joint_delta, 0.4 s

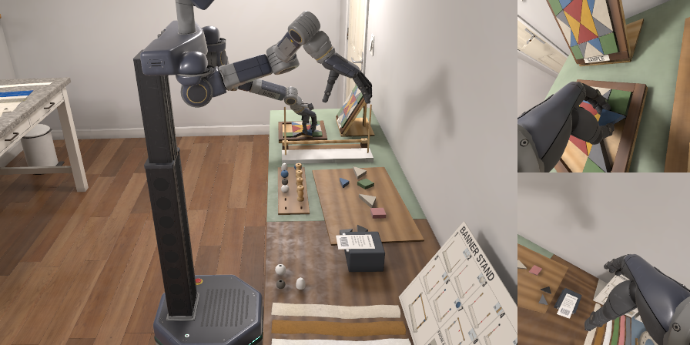R joints -8 107 63 75 -64 -101 -55, 546 -402 537, 3 0 -100, 100 -9 3, 96, tips 15 -12 123, 21 106 124, 4 106 125, -13 107 122, -28 104 102. L joints 75 56 -95 59 30 -42 55, 502 554 44, 0 0 -100, -71 -71 0, 23, tips 15 -27 124, 24 -65 125, 6 -66 125, -10 -43 56, -22 -42 51. Torso joints 758. Base. Camera 351 -1777 1009, -4 89 -46, 100 3 -4

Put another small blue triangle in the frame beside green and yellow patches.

R500500500501500499499500t500500500 L549435500538282547617485t501489497i499506498m500505498r500501500l501500500 B500500500
